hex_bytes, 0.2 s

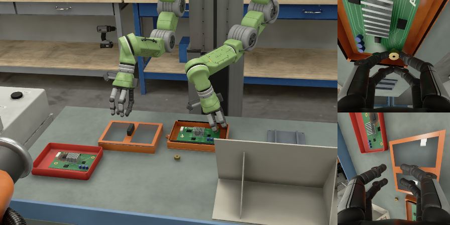R -222 780 1362, -19 88 -43, 28 46 84, 29, tips 19 -23 147, 18 22 146, -18 22 146, -18 -22 146. L 155 871 1378, 34 94 -1, 4 0 100, 16, tips 19 16 147, 18 -16 146, -18 -6 143, -18 6 143. Base. Camera 917, -3 50 86, 100 5 0

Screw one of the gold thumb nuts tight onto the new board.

800800800800800800C588008008008008008008008008008008008008127AE7F99AD803CA7FD580080E8018007E780C8007F280D80080D80A800800800
